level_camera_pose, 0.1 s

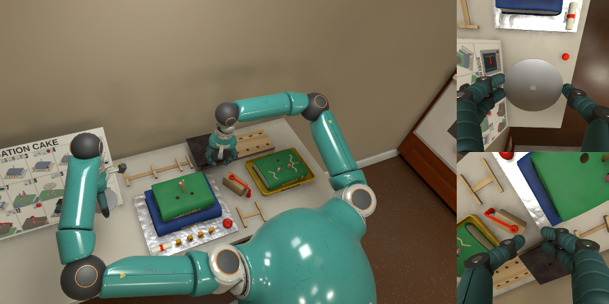R 72 945 760, 0 100 2, -100 0 7, 21, tips 0 -20 145, 12 19 147, -12 19 146. L -276 896 547, 0 100 -1, 41 0 -91, 78, tips 0 50 146, 12 -46 147, -12 -46 147. Base. Camera 1133, 8 76 65, 99 -11 0
R518736440500600502400500507021t500500500i500500500m500500500 L431724387500600499541500409078t500500500i500500500m500500500 B500500500

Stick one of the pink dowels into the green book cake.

R530740445501600501400501508021 L431724387500600499541500409063t500497500i500503500m500502500
